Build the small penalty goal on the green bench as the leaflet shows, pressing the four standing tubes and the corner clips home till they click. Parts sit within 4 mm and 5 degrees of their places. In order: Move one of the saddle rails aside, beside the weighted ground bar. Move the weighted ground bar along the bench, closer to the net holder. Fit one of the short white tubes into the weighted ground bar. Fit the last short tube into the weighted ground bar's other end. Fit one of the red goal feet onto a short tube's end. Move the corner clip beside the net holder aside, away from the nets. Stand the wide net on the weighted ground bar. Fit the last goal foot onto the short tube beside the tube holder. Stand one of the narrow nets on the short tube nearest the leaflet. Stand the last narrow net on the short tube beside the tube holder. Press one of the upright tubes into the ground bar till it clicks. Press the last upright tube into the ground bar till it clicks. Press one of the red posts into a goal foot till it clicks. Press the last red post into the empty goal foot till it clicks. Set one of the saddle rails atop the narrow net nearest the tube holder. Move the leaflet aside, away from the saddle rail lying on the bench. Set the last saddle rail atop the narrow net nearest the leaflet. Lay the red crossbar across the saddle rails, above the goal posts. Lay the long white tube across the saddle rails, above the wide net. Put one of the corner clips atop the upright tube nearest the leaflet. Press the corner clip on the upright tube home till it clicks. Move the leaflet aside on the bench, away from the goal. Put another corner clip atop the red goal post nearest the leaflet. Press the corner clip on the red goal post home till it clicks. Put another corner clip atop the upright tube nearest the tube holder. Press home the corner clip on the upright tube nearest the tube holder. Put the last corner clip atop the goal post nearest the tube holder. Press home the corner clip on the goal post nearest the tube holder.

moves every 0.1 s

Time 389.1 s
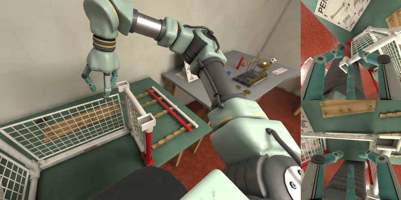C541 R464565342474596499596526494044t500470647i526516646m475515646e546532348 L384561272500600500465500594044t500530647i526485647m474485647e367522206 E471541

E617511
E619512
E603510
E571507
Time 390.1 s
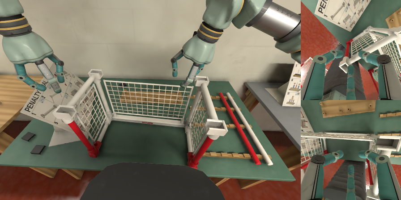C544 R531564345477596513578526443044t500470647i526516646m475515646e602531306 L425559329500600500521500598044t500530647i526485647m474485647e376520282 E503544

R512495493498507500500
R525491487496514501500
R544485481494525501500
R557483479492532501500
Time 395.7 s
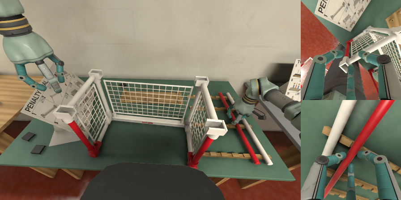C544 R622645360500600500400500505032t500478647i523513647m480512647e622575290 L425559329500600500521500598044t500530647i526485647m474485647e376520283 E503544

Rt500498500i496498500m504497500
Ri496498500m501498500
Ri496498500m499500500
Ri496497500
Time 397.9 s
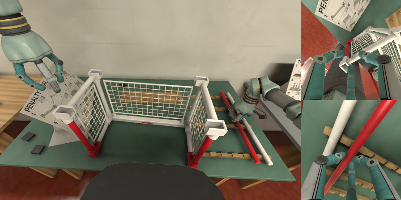C544 R622642359500600500400500504012t500477646i504507644m493507642e623573289 L424558328500600500521500598044t500530647i526485647m474485647e375520282 E503544

R479441489500490500500e511475495
R472433486500485500500
R468430484500483501500
R466430484500482501500
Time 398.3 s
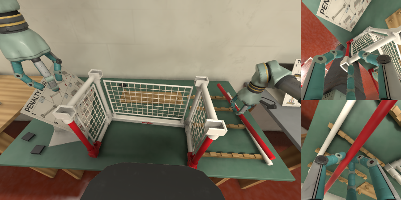C544 R614621356500600501401500489012t500477646i504507644m493507642e628564286 L424558329500600500521500598044t500530647i526485647m474485647e375520282 E503544

R466430483499483500500
R465430483499482500500
R466429483499482500500
R465430483499482501500
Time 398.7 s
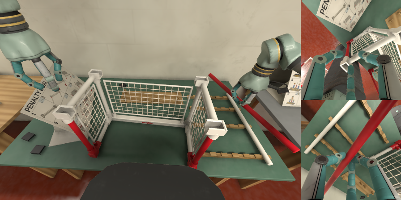C544 R602597350500600500405500468012t500477646i504507644m493507642e628550285 L424558329500600500521500598044t500530647i526485647m474485647e375520282 E503544

R465430483499482501500
R461434481499482500500
R456437479500482500500
R449446476500481500500
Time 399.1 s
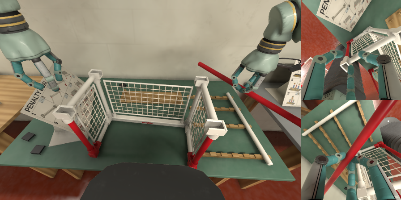C544 R589574344500600500414500448012t500477646i504507644m493507642e625536287 L424558329500600500521500598044t500530647i526485647m474485647e375520282 E503544

R443453473500481500500
R438463471499481500500
R435470470500482500500
R433476469499482501500
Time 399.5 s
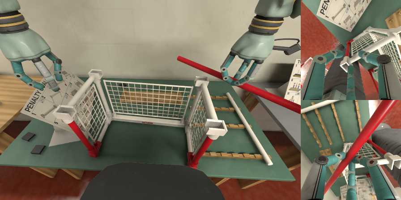C544 R568560335501600500428500430012t500477646i504507644m493507642e617526292 L424558329500600500521500598044t500530647i526485647m474485647e375520282 E503544

R432479469500483501500
R431482469500483501500
R431485469500483500500
R432488469499483500500
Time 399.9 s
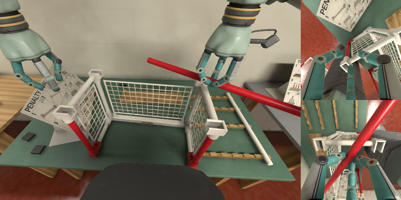C544 R543553324500600500445501417012t500477646i504507644m493507642e604521301 L424558329500600500521500598044t500530647i526485647m474485647e376520282 E503544

R433492470499483501500
R434497472499483501500
R435502474500483501500
R436506475500484501500
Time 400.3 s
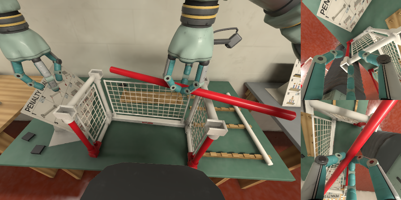C544 R522552315501600500461500408012t500477646i504507644m493507642e584519310 L424558329500600500521500598044t500530647i526485647m474485647e376520282 E503544

R438510475500485501500
R439512476500485501500
R443515478500486501500
R458521483500489501500
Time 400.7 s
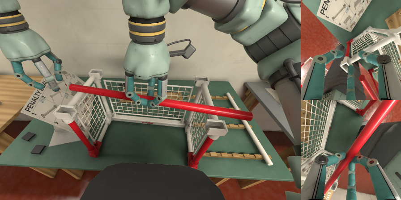C544 R500556307500600500479500402012t500477646i504507644m493507642e563520316 L424558329500600500521500598044t500530647i526485647m474485647e376520282 E503544

R475526489500494501500
R490520495500497500500
R498510498
hold
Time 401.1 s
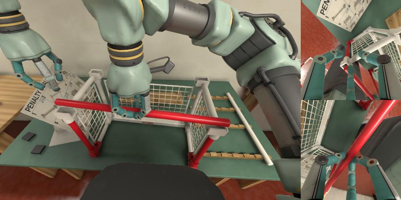C544 R491564304501600500487500401012t500477646i504507644m493507642e556525318 L424558329500600500521500598044t500530647i526485647m474485647e376519282 E503544

R501499498500500501500
hold
hold
hold
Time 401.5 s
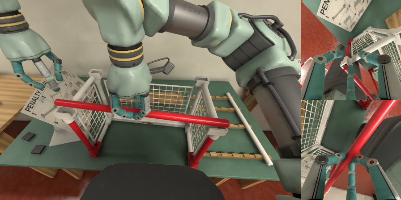C544 R491564304500600500487500401012t500477646i504507644m493507642e556526318 L424558329500600500521500598044t500530647i526485647m474485647e376520282 E503544

hold
R502498499
R503499499
hold
hold
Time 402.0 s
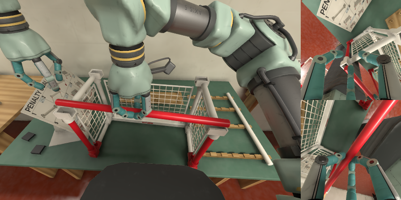C544 R491564304500600500487499401012t500477646i504507644m493507642e556526318 L424558329500600500521500598044t500530647i526485647m474485647e376519282 E503544

hold
R502501498500497500500
R503503498500495501500
hold
hold
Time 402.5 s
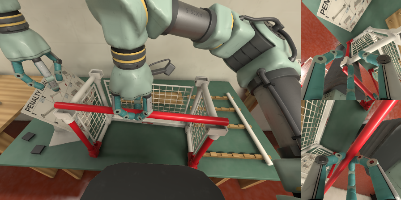C544 R491565304499600499491499400012t500477646i504507644m493507642e557527318 L424558329500600500521500598044t500530647i526485647m474485647e376520282 E503544

hold
hold
R501502499
R501505499501499501500
